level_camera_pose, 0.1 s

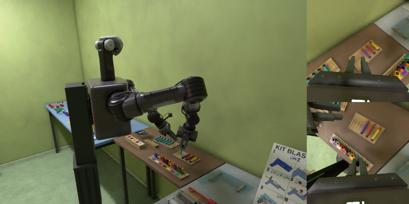R 142 586 1161, -22 94 27, 93 29 -21, 9. L 115 611 1341, 65 76 1, -9 9 -99, 18. Base. Camera 741, -1 26 97, 100 5 0
R535646540478594527593529479009 L529653585565576501491509401018 B500500500

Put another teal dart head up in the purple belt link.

R532650534490599512596513475009 L527658597550586509515502401018
